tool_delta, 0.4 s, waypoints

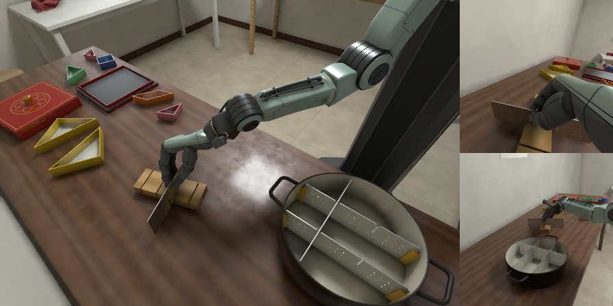R -167 518 367, -31 84 -45, -91 -13 39, 0, tips 19 46 149, 27 64 150, 5 65 150, -17 65 146. Base. Camera 596, -2 75 67, 100 3 0

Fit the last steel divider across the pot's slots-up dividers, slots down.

R514503478500500500500t502518493i499491496m500496498r501496498 B500500500
